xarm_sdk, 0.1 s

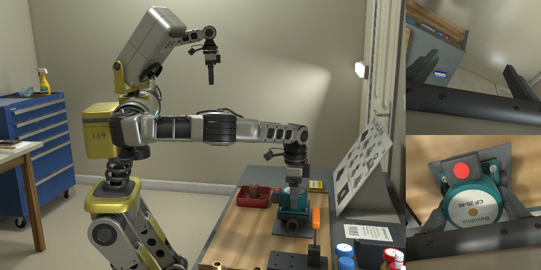R 549 -191 100, 0 0 -100, 27 96 0, 81. L 312 448 404, 0 0 -100, 0 100 0, 110. Base. Camera 288 -1325 615, -1 97 -25, 100 0 -4
right.set_servo_cartesian([548.9, -190.7, 100.0, -179.9, 0.1, 164.4])
right.set_gripper_position(625)
left.set_servo_cartesian([311.6, 447.8, 403.8, -180.0, 0.0, -179.9])
left.set_gripper_position(850)
base.move(0.0, 0.0, 0.0)

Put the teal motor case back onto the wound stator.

right.set_servo_cartesian([549.4, -189.8, 96.0, -180.0, 0.0, 164.4])
right.set_gripper_position(543)
left.set_servo_cartesian([311.3, 447.9, 403.9, -180.0, 0.0, -179.9])
base.move(-0.1, 0.0, 0.0)
